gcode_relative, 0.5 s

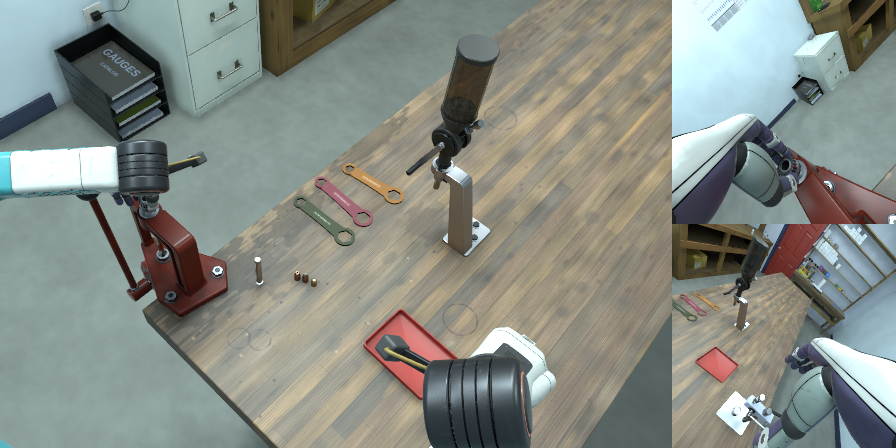R 519 -233 437, 0 0 -100, 100 0 0, 93, tips 15 -10 122, 21 103 119, 4 105 123, -13 105 119, -28 101 98. L 502 401 209, 1 -1 -100, -19 -98 1, 19, tips 14 -30 122, 21 -64 123, 4 -64 122, -13 -59 120, -28 -60 108. Camera 205 -257 1085, 46 36 -81, 68 -73 6

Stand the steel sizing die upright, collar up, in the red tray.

T2 G91 G1 X-0.1 Y1.4 Z5.1 A0.2 B0.0 C37.9 S3.9
T2 M100 (thumb) 1.4 -8.3 -4.2
T2 M100 (index) -0.4 5.1 -2.1
T2 M100 (middle) -0.7 2.7 -0.9
